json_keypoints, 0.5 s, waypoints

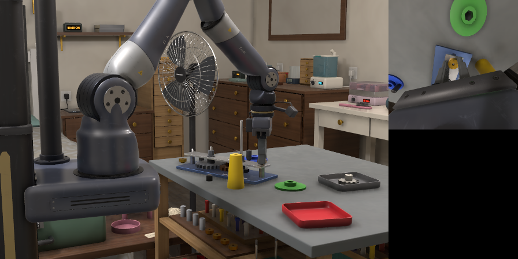R 508 116 64, 1 0 -100, -48 -88 0, 23. Base. Camera -139 -1289 389, 30 94 -16, 95 -30 -1
{"arm": {"points": [507.4, 115.5, 183.7, 518.6, 134.3, 63.8, 498.0, 96.7, 63.6]}, "base": [0.0, 0.0, 0.000]}

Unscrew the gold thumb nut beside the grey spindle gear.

{"arm": {"points": [505.8, 116.4, 183.6, 500.4, 124.1, 63.5, 512.3, 108.1, 63.6]}, "base": [-0.3, 0.0, 0.000]}
